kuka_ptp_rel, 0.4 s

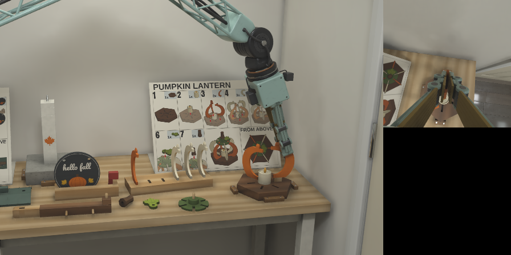R joints -13 63 61 -7 36 17, 1137 223 133, 35 0 -94, 0 -100 0, 5. Torso joints 191. Camera 496 -1326 728, 21 93 -31, 98 -22 2

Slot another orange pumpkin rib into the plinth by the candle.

PTP_REL {A1 0.02, A2 0.63, A3 0.15, A4 -0.12, A5 -0.77, A6 0.13}
GRIP(0.0)
